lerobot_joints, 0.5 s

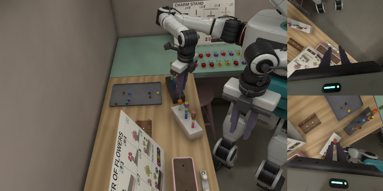R joints 114 71 -99 128 -79 101 -32, 338 -314 183, 0 -11 -99, -100 1 0, 13. L joints 112 4 -89 57 107 -105 55, 520 20 298, 0 0 -100, 0 100 0, 30. Torso joints 335. Base. Camera 1020 138 864, -53 -54 -66, -66 75 -9
{"right_j1.pos": 113.7, "right_j2.pos": 70.6, "right_j3.pos": -98.8, "right_j4.pos": 127.9, "right_j5.pos": -78.8, "right_j6.pos": 101.1, "right_j7.pos": -32.5, "right_grip.pos": 10, "left_j1.pos": 112.1, "left_j2.pos": 4.3, "left_j3.pos": -88.6, "left_j4.pos": 56.7, "left_j5.pos": 107.1, "left_j6.pos": -104.6, "left_j7.pos": 54.9, "left_grip.pos": 24, "t1.pos": 334.5, "forward.pos": 0.0, "left.pos": 0.0, "turn_left.pos": 0.0}

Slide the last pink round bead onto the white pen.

{"right_j1.pos": 110.4, "right_j2.pos": 70.8, "right_j3.pos": -100.3, "right_j4.pos": 129.3, "right_j5.pos": -82.3, "right_j6.pos": 97.9, "right_j7.pos": -31.5, "right_grip.pos": 0, "left_j1.pos": 112.1, "left_j2.pos": 4.3, "left_j3.pos": -88.6, "left_j4.pos": 56.7, "left_j5.pos": 107.1, "left_j6.pos": -104.6, "left_j7.pos": 54.9, "left_grip.pos": 24, "t1.pos": 334.5, "forward.pos": 0.3, "left.pos": 0.0, "turn_left.pos": 0.0}
